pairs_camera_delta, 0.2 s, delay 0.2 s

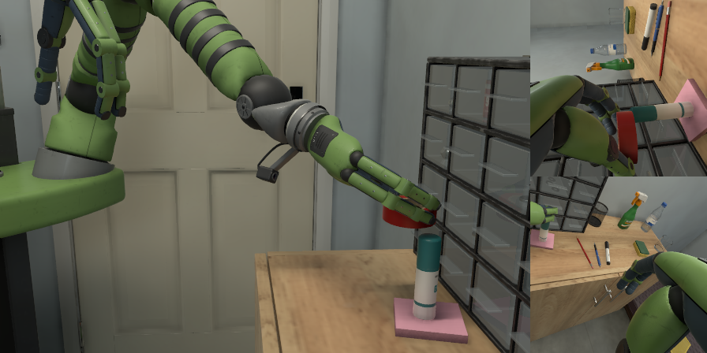R -197 -80 538, 0 97 24, 74 16 -65, 118, tips 15 -28 141, 23 110 144, 6 110 144. L 183 33 633, 87 50 2, 3 -10 99, 65, tips 15 -1 145, 23 -84 144, 6 -78 143. Camera 309, 0 -97 -23

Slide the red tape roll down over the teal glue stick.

R: position x=+0 y=+0 z=+0 | L: position x=+9 y=+0 z=-46 rotation rx=+0.1 ry=-0.5 rz=-0.7 grip=-15 thumb thumb_x=+0 thumb_y=-6 thumb_z=+1 index index_x=-1 index_y=+9 index_z=-1 middle middle_x=+0 middle_y=+1 middle_z=+0
